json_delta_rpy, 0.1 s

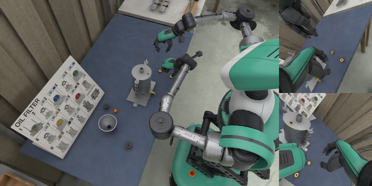R 501 -254 973, 0 1 -100, 99 16 0, 28, tips 15 25 124, 24 68 125, 6 69 125, -10 40 66, -22 39 59. L 425 -182 892, 0 1 -100, -86 51 1, 28, tips 15 -25 124, 23 -68 125, 6 -68 125, -10 -40 66, -21 -39 60. Base. Camera 320 528 1810, 20 -48 -85, -93 -38 -1

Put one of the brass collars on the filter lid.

{"left": {"position": {"x": -2.0, "y": -13.3, "z": -16.6}}}
